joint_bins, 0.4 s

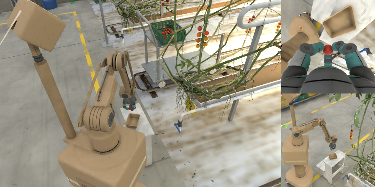R joints -15 74 161 2 101 63, 528 142 706, -20 -2 -98, 67 -74 -12, 23, tips 0 -22 119, 19 11 118, -19 11 118. Torso joints 140. Camera -491 -525 1874, 67 37 -65, 44 -90 -6

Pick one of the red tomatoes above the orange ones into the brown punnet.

128 127 127 128 128 128 17 128 128 128 128 128 128 128 128 128 98
